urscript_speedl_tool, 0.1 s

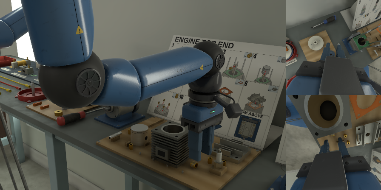R 135 365 675, 0 100 0, 72 0 69, 32. L -199 225 1155, 65 74 15, 23 0 -97, 24. Base. Camera 415, 0 31 95, 100 0 0

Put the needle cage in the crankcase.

speedl(in_tool([0.001, 0.001, 0.095, 0.01, -0.01, 0.03]), a=5) # right
rq_move(184) # right
speedl(in_tool([0.000, 0.000, 0.000, 0.00, 0.00, 0.00]), a=5) # left
rq_move(191) # left
set_base([0.000, 0.000, 0.00])
